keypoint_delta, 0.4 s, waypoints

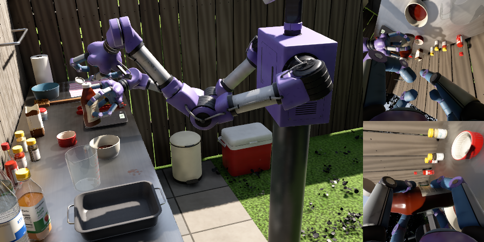R -453 611 1570, -71 24 -66, 61 69 -40, 62, tips 0 -40 177, 41 -2 177, -4 42 178, -45 3 178. L -363 411 1359, -57 69 44, 10 59 -80, 15, tips 0 0 179, 34 0 132, 0 -34 132, -34 0 132. Camera 810, -2 41 91, 100 6 0

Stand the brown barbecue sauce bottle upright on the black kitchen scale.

R495513643499510512475489518t498517493i477518489m521471485r531480484 L499500500502503496501498504t500501501i500500500m500500501r500500500
